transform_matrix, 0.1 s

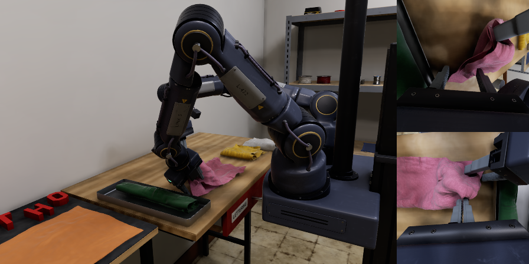R 440 145 900, -19 -1 -98, -2 100 0, 2. L 376 190 835, 6 -62 -78, -29 -76 58, 58. Base. Camera -111 920 1219, 52 -82 -24, -85 -53 -3
right matrix: -0.981 -0.023 -0.192 0.440 -0.022 1.000 -0.006 0.145 0.192 -0.002 -0.981 0.900; gripper: 0.002
left matrix: 0.956 -0.286 0.060 0.376 -0.190 -0.764 -0.617 0.190 0.222 0.579 -0.785 0.835; gripper: 0.058
base: 0.000 0.000 0.000

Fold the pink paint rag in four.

right gripper: 0.003
left matrix: 0.955 -0.290 0.066 0.376 -0.190 -0.763 -0.618 0.190 0.229 0.578 -0.783 0.835; gripper: 0.052
